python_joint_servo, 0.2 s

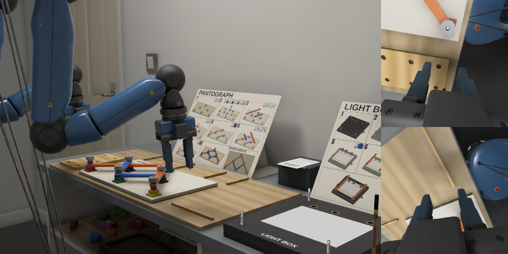R joints 28 -13 133 0 -114 80, 315 -341 955, 8 -4 -100, -95 31 -9, 45. L joints -8 -20 137 1 -114 -84, 299 182 951, 5 -2 -100, -100 4 -6, 45. Torso joints 752. Base. Camera -429 -1256 1248, 64 75 -16, 76 -65 -1
right.servo_j([0.494, -0.233, 2.315, 0.002, -1.995, 1.394])
right.gripper.move(0.045)
left.servo_j([-0.144, -0.352, 2.395, 0.009, -1.986, -1.464])
left.gripper.move(0.045)
torso.move(0.752)
base.move(0.000, 0.000, 0.000)

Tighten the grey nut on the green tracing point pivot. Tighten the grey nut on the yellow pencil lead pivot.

right.servo_j([0.493, -0.233, 2.315, 0.002, -1.995, 1.396])
left.servo_j([-0.027, -0.361, 2.405, 0.002, -1.985, -1.410])
